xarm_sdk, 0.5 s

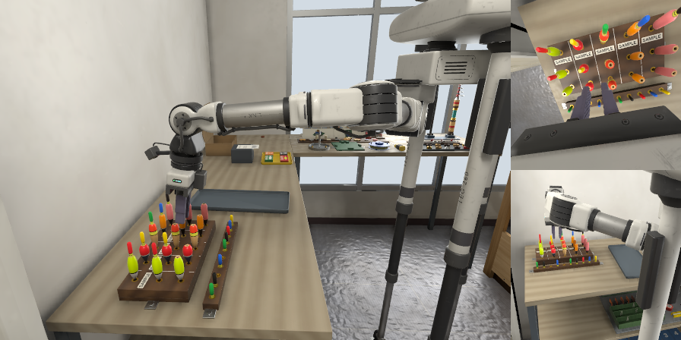R 843 264 145, 17 0 -99, -5 -100 -1, 21. Base. Camera 657 866 457, 2 -95 -32, -100 -2 -2
arm.set_servo_cartesian([843.4, 264.0, 144.6, -179.5, -9.5, -2.8])
arm.set_gripper_position(159)
base.move(0.0, 0.0, 0.0)

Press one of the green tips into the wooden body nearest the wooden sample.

arm.set_servo_cartesian([766.5, 219.7, 84.7, -179.8, -9.5, -2.8])
base.move(0.1, 0.0, 0.0)
